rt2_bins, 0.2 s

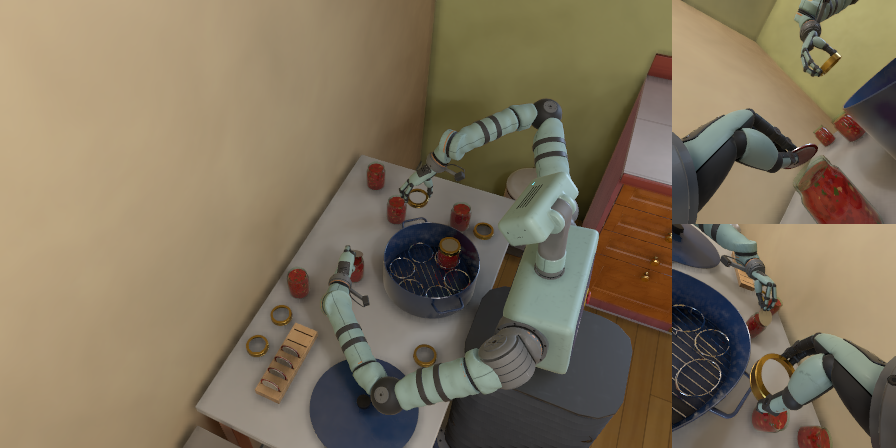R 463 -223 1060, 0 1 -100, 79 61 0, 58, tips 12 3 105, 18 74 106, 3 73 105. L 578 -3 964, 18 -75 -64, -23 60 -77, 0, tips 13 -32 105, 18 -43 106, 3 -45 105. Base. Camera 105 937 2345, 32 -57 -76, -90 -44 -4

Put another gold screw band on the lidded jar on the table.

0 128 128 128 128 128 128 118 128 128 128 128 128 128 128 128 128 128 129 125 128 128 128 255 128 128 128 128 128 128 128 128 128 128 128 128
